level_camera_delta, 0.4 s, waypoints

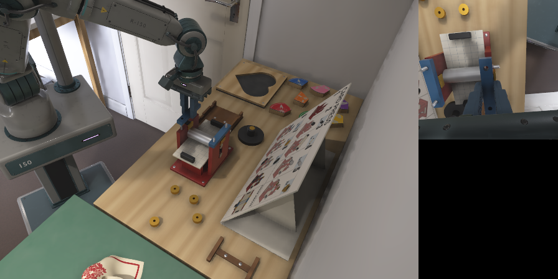R -36 580 677, -1 100 0, -85 0 52, 17. Base. Camera 753, 2 71 70, 100 -3 0

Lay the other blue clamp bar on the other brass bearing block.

R496509502500500500483 B500500500
